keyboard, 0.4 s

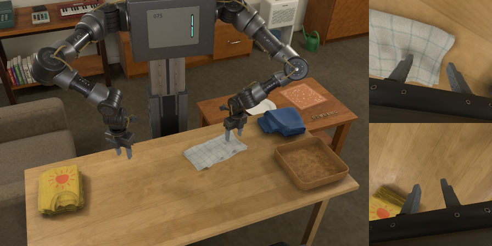R -244 1055 1067, 5 100 6, 90 -2 -43, 40. L 245 1222 1364, -2 100 -1, 84 2 55, 67. Base. Camera 2037, 0 64 77, 100 0 0

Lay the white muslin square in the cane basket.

L> a1 f14
